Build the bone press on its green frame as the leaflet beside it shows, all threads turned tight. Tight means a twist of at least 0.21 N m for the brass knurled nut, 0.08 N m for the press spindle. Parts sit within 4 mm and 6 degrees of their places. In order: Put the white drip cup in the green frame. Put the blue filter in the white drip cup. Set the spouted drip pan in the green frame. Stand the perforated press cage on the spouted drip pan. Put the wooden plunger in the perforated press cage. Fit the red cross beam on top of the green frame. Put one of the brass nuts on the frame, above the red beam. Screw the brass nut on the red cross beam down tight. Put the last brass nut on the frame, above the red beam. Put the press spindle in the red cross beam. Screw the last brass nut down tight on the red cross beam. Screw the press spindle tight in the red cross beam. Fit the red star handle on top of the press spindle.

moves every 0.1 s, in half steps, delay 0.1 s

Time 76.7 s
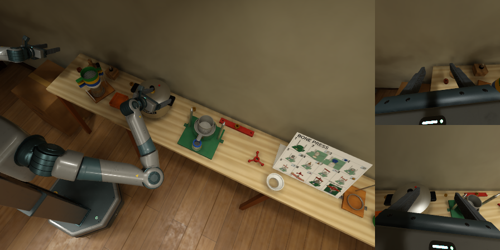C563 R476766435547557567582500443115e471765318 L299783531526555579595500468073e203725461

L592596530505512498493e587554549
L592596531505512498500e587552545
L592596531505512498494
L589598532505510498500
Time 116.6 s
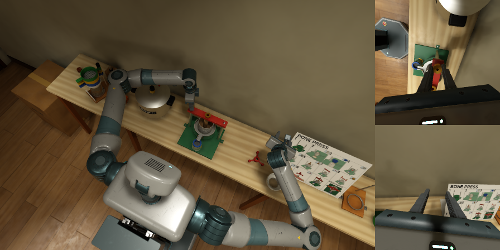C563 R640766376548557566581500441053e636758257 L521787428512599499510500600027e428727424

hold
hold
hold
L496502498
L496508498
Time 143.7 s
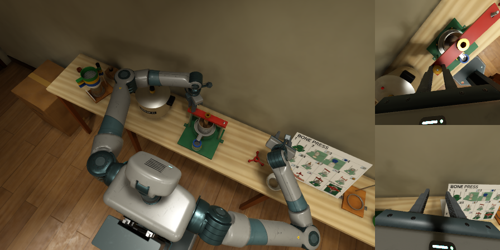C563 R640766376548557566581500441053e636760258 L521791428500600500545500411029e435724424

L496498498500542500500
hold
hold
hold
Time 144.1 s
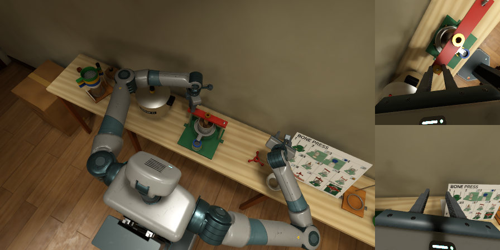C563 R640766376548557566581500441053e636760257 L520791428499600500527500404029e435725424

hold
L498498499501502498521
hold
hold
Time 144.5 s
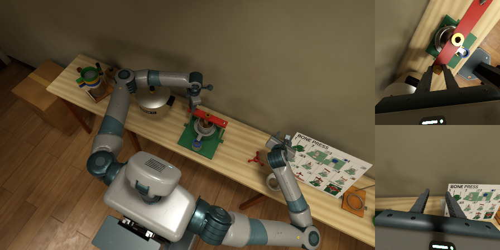C563 R640766376548557566581500441053e636760257 L521791428500600500526500403050e435725424

hold
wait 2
L496474498
L496448498
L498428499500500500500
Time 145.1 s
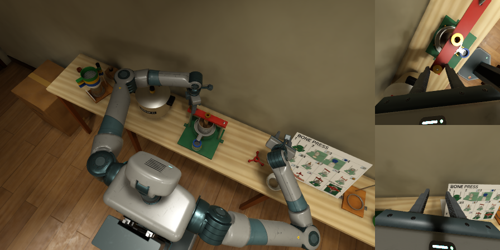C563 R640766376548557566581500441053e636760257 L520788428500600500526500403050e435723424

L498430499
L496450498
hold
L496488500
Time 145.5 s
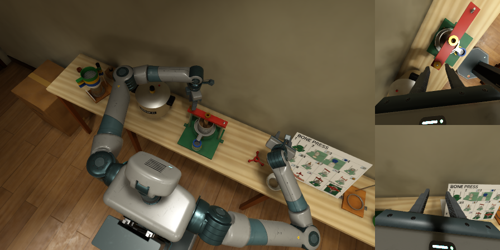C563 R640766375548557566581500441053e636760257 L520779428500600500526500403050e436718424

hold
hold
hold
B500502500
B501506500
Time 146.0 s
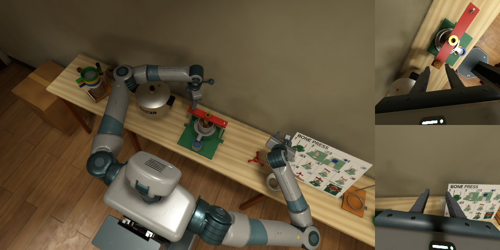C563 R640766376548557566581500441053e636760258 L520778428500600500526500403050e435718424

B501512500
B502519500
B503526501
B504532501
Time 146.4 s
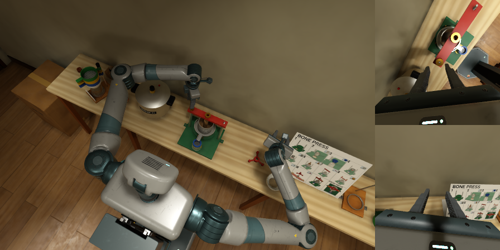C563 R635766379548557566581500441053e629760262 L515778432500600500526500403050e428718428

B504538500
B504544500
B505549501
L496498498 B505553501
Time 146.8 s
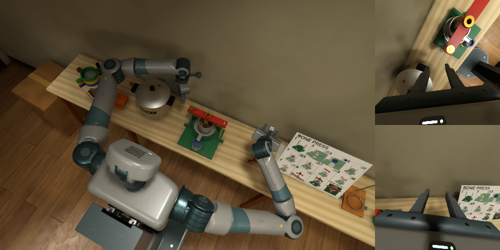C563 R620766388548557566581500442053e613760272 L500779441500600500526500403050e412718438

B506557501
B507561501
B507564501
B507567500
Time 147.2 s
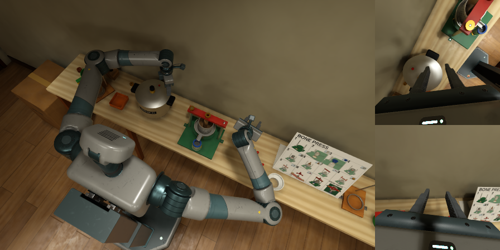C563 R598766402548557567581500442053e591760287 L478778455500600500526500403050e390718452

B507570501
B508572501
B508572501
B508572501
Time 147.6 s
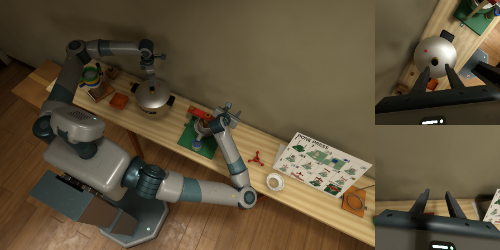C563 R571766419548557567581500442053e564760303 L451778471500600500526500404050e363718468

B507572501
B507572501
B507570501
B507568501
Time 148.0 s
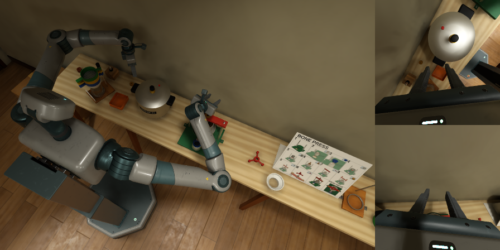C563 R544766436548557567582500442053e538759320 L424779488500600500527500404050e336718484

B507565501
B507562501
B506559501
B506555500
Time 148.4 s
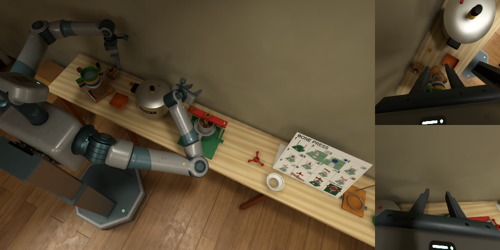C563 R520766451547557567582500442053e514760335 L399779503500600500527500404050e312718498

B505550500
B505544501
B504539501
B504533500
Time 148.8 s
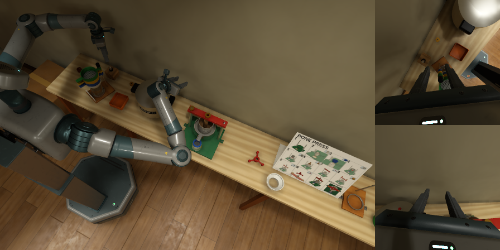C563 R501766463547557567582499443053e497760345 L380779514500600500527500404050e294718509

B503527500
B502521500
B501515500
B501508500
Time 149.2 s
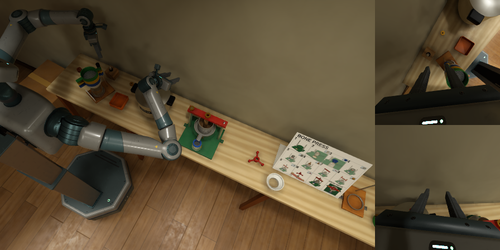C563 R492766468547557567582499443053e489760350 L371779520500600500527500404050e286718514

hold
hold
L499498493500486500500
L494496490500472500500
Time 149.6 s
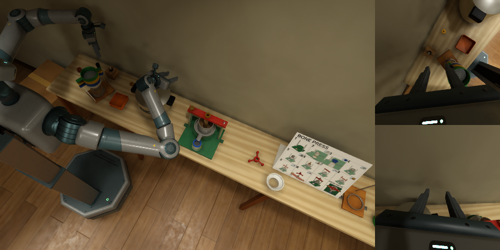C563 R491766469547557567582500443053e488760351 L371779520500600500527500404050e286718514

L488494488500452500500
L486494482500436500500
L486494478500422500500
L487494476500412500500e491494500
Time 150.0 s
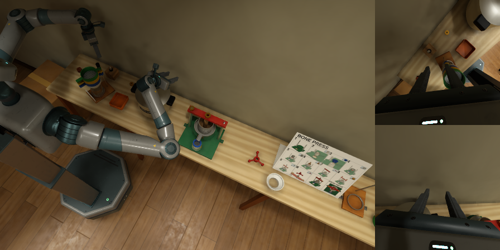C563 R491766469547557567582500443053e488760351 L369778518500600500553500415050e284718514

L486492473500406500500
L486492473500404500500
L485492475500404500500
L485492475500404500500
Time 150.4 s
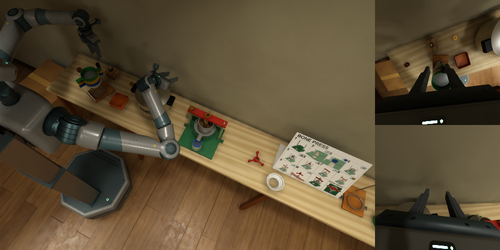C563 R491766469547557567582500443053e488760351 L368777514500600500588500453050e282717514

L485492475500404500500e491494500
L485492472500404500500e491492500
L485492472500404500500e494488499
L485492472500404500500e494490499
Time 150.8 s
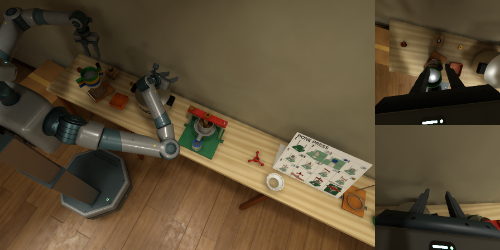C563 R491766469547557567582500443053e488759351 L366776510500600500600500506050e281716514

L485494477500404500500e494492499
L487494480500404500500e494490499
L488496488500404500500
L492494494500404500500
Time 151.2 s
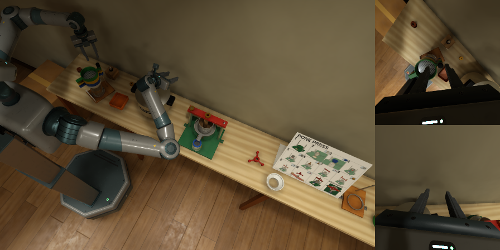C563 R491766469547557567582500443053e488760351 L364775506500600500582500557050e279714514

L496496505500404500500
L498496513500406500500
L501498521500406500500
L502498523500404500500
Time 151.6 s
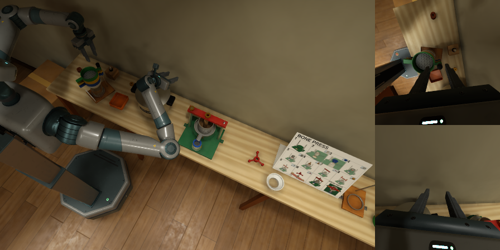C563 R491766469547557567582500443053e488760351 L363775507500600500541500591050e279713514

L503498526500404500500e504496500
L503498526500404500500e503490499
L503498526501404498500
L503500526501404498500
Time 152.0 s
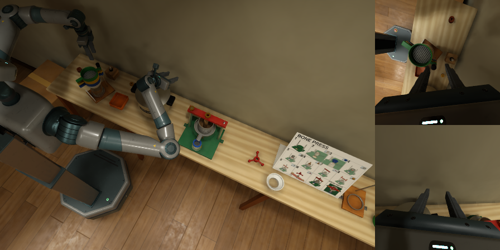C563 R491766469547557567582500443053e488760351 L364775511500600500487500599050e279712514

L504502529500404500500
L505510531500406500500
L509534540500414500500
L516562550500426500500
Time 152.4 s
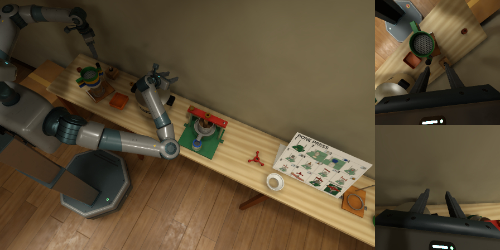C563 R491766469547557567582500443053e488760351 L366776516500600500438500578050e281713514

L522600560500450500500e532554502
L527628567e541566502
L529648568
L527652562503498499500
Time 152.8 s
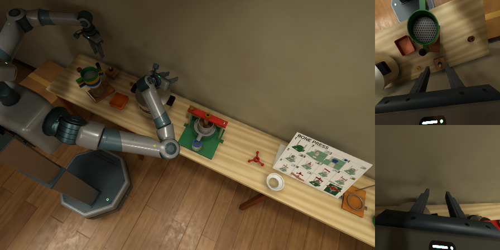C563 R491766469547557567582500443053e488760351 L370792526499600499419500558050e287722514

L518638545
L509614527
L504574511
hold
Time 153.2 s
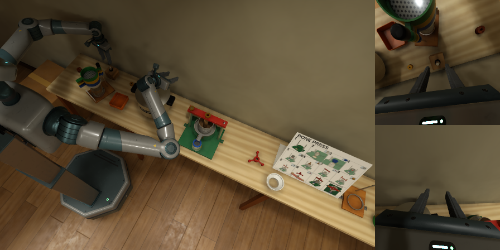C563 R491766469547557567582500443053e488760351 L373814534499600499418500557050e292734513

L497512501
hold
hold
hold
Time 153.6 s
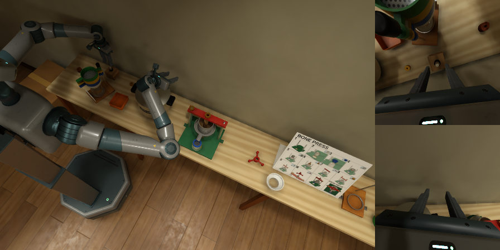C563 R491766469547557567582500443053e488760351 L373817534500600500418500558050e292735513

hold
L498518499
L500540500e513520495
L500558500e514528494
L500560500
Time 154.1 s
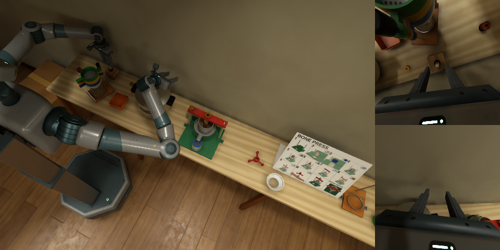C563 R491766469547557567582500443053e488760351 L373821534500600500418500558050e293738512

L500556500
L499550497501502498494
L496542498
L496534498501500498500
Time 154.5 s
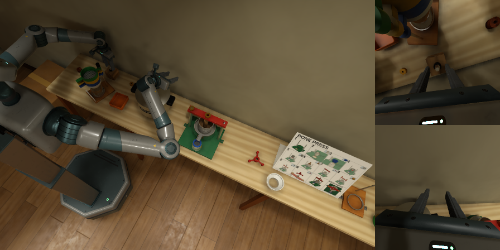C563 R491766469547557567582500443053e488760351 L374831534500600500419500558044e294743512

L496524498
hold
hold
L498498499500500500493
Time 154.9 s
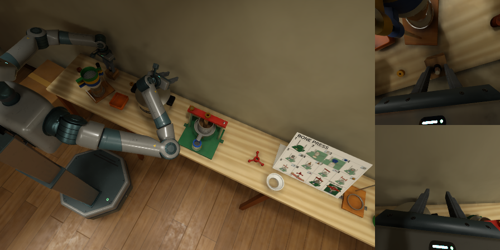C563 R491766469547557567582500443053e488760351 L374835534500600500419500558044e294745511

hold
hold
L498498499500500500493
hold
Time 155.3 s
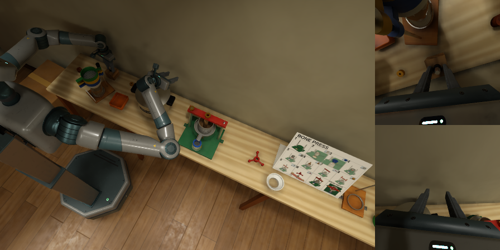C563 R491766469547557567582500443053e488760351 L374835534500600500419500558030e294745511

L496498498500500500493
hold
L496498498500500500493
hold
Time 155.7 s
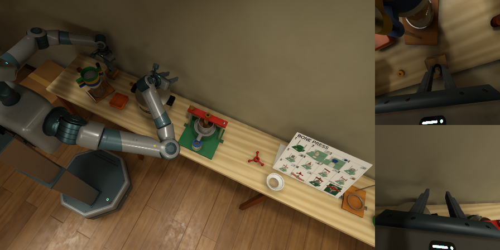C563 R491766469547557567582500443053e488760351 L374835534500600500419500558027e294745511

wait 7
L498474499
L498450499
L497428501
L496420498e492456507
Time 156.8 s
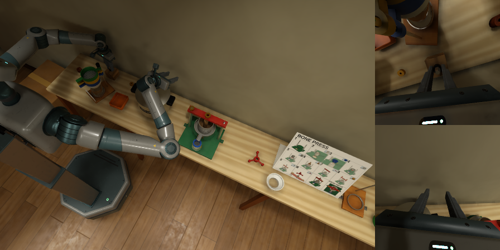C563 R491766469547557567582500443053e488760351 L374830534500600500419500558027e293742512

L496420498e496454507
L498424499
L498448499
hold
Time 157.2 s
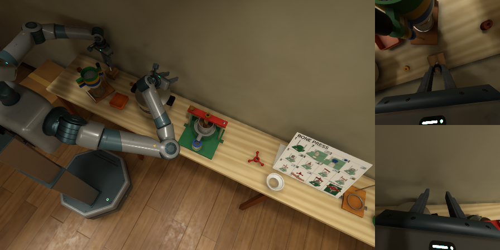C563 R491766469547557567582500443053e488760351 L374818534500600500419500558027e292735513

L496490498
hold
hold
R485504504503508508500 L482480496500512500500
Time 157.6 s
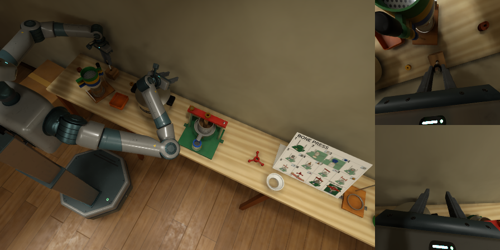C563 R491766469547557567582500443053e488760351 L374816534500600500419500558027e292734513

R473514514504516520500 L466464492500524500500
R456526523508528533500 L441446489501544498500
R442536532509538545500 L420434486498558499500
R430544539512546553500 L401422480498574499500e404456505
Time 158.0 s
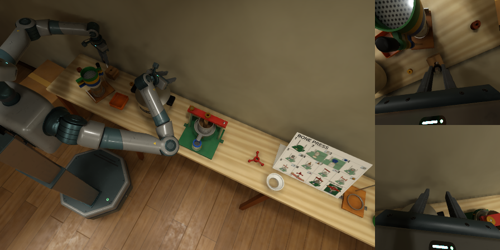C563 R486770472546562563573514433053e486766361 L366809533501600500432500573027e283730514

R421550544513552560500 L391412478499582502500e394448499
R417556546514558562500 L384408477500588500500
R415556547514562562500e428568625 L381406475499592502500
R413556546510564561500e441540611 L381404475499592502500
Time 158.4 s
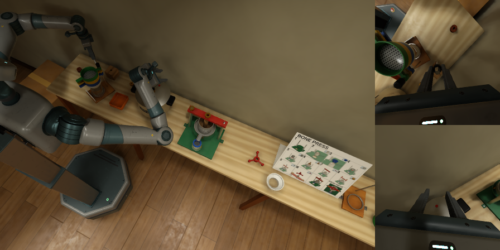C563 R473779480541573555539540417053e476779381 L348795530501600500474500597027e264722513

R413556546510566558500e457512597 L379404474499592502500
R415556546509568555500e469494587 L381404475499592502500
R416556544507570554500e471488582 L381404475497592501500
R418558545506572552500e471486577 L381404475499592502500
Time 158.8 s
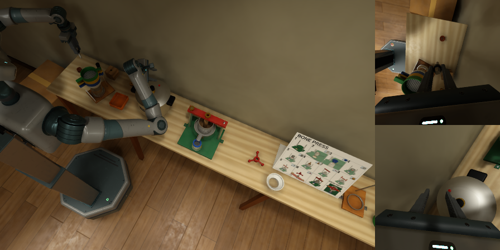C563 R459789488534583544491550414053e469780396 L329780526501600500526500597027e245714509

R419560543504574551500e471484573 L381404475499592502500
R419564543503578548500e470484570 L381404475499592502500
R420564541502578546500e469482567 L383406476499592502500
R423566540500580542500e468482567 L392412476499586502500
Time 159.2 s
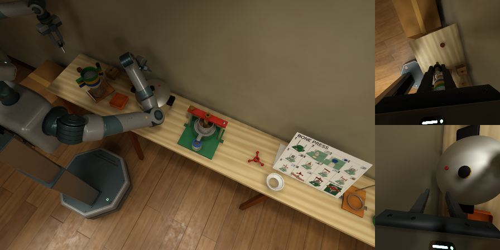C563 R446800495527591532443542429053e464777407 L309764522500600500570500571027e228710501

R425566539499580539500e467480564 L403422479499576502500
R425568539497582538500e467478564 L424436483499562502500
R425566539496582536500e465476563 L442452487499546502500
R425566539493584532500e461474566 L467468490500528500500
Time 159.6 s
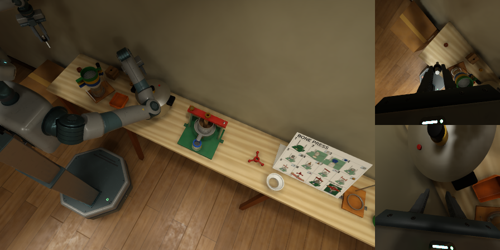C563 R433811502518596520410525463053e459774418 L295753520500600500592500539027e218708494

R425566539492584530500e455474565
R425564539490584529500e440490564 L495492496
R426564537488584525500
R432564534489576523500
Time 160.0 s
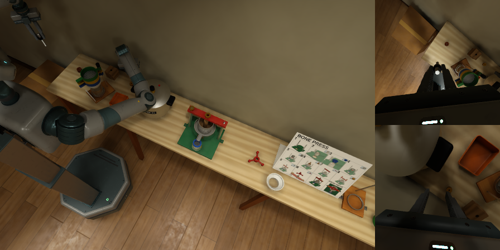C563 R421822509509599507401508509053e450772428 L293752520500600500594500534027e216707493

R439564530489568519500
R454568522493550514500
R469568514496532509500
R485552504500518504500
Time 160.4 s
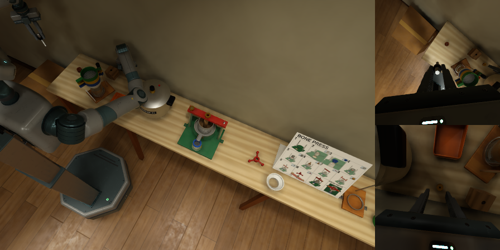C563 R412834514501600500408501540053e438777434 L293752520500600500594500534027e216707493

R496526500501508503500
hold
hold
hold
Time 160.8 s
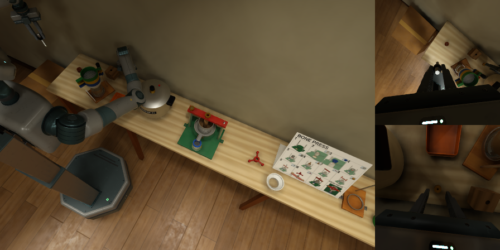C563 R412837514500600500410500543053e437778433 L293752520500600500594500534027e216707493

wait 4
R504498497 L504496495
hold
hold
hold
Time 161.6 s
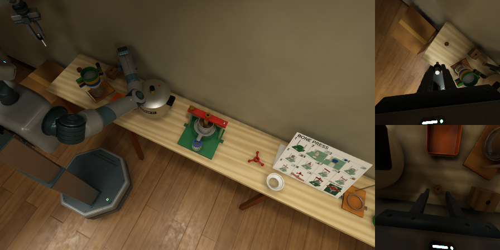C563 R412837514500600500410500543053e437778433 L294752519500600500594500534027e216707493

hold
R499520497
R497542496
R497556496
R499556497501498498493 L502498496
